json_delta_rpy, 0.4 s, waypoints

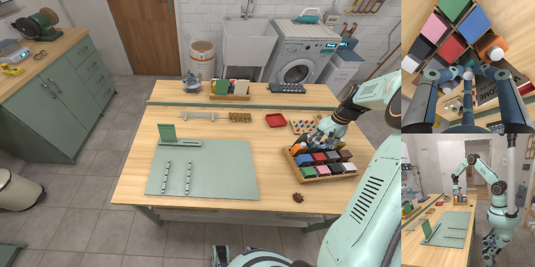R 475 -282 107, -1 -1 -100, 90 45 -1, 22, tips 0 -19 146, 16 9 145, -17 9 146. Base. Camera 47 214 683, 62 3 -78, 5 -100 0

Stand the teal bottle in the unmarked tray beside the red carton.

{"arm": {"position": {"x": -0.3, "y": 0.1, "z": 12.0}, "grip": 0.19, "thumb": {"thumb_x": 0.0, "thumb_y": -2.9, "thumb_z": 0.0}, "index": {"index_x": 2.5, "index_y": 1.3, "index_z": 0.0}, "middle": {"middle_x": -3.0, "middle_y": 1.8, "middle_z": 0.0}}, "base": {"forward": -0.1, "left": -0.2, "turn_left": 0.0}}
